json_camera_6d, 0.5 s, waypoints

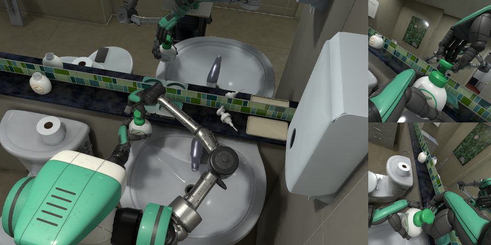R -181 -39 1431, -1 60 80, -65 -61 45, 34, tips 15 23 124, 22 71 126, 4 72 126, -12 65 122, -27 67 109. L -179 16 1514, 70 -32 64, 59 77 -26, 78, tips 14 1 125, 21 -97 127, 4 -86 126, -13 -90 122, -28 -91 108. Base. Camera 2310, 1 -59 -80
{"right": {"position": [-0.181, -0.039, 1.431], "rotation": [-0.763, 0.515, -0.391, -0.646, -0.615, 0.452], "gripper": 0.034, "thumb": [0.015, 0.023, 0.124], "index": [0.022, 0.071, 0.126], "middle": [0.004, 0.072, 0.126], "ring": [-0.012, 0.065, 0.122], "little": [-0.027, 0.067, 0.109]}, "left": {"position": [-0.179, 0.016, 1.514], "rotation": [0.405, -0.559, -0.724, 0.587, 0.766, -0.262], "gripper": 0.078, "thumb": [0.014, 0.001, 0.125], "index": [0.021, -0.097, 0.127], "middle": [0.004, -0.086, 0.126], "ring": [-0.013, -0.090, 0.122], "little": [-0.028, -0.091, 0.108]}, "base": [0.000, 0.000, 0.000]}

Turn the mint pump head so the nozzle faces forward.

{"right": {"position": [-0.183, -0.041, 1.432], "rotation": [-0.972, -0.195, 0.129, 0.234, -0.779, 0.582], "gripper": 0.020, "thumb": [0.017, 0.035, 0.121], "index": [0.021, 0.063, 0.124], "middle": [0.004, 0.067, 0.124], "ring": [-0.013, 0.065, 0.122], "little": [-0.027, 0.067, 0.109]}, "left": {"position": [-0.181, 0.014, 1.514], "rotation": [0.371, -0.666, -0.647, 0.820, 0.562, -0.108], "gripper": 0.063, "thumb": [0.016, -0.034, 0.124], "index": [0.020, -0.084, 0.129], "middle": [0.005, -0.075, 0.124], "ring": [-0.013, -0.090, 0.122], "little": [-0.027, -0.092, 0.108]}, "base": [0.000, 0.000, 0.000]}
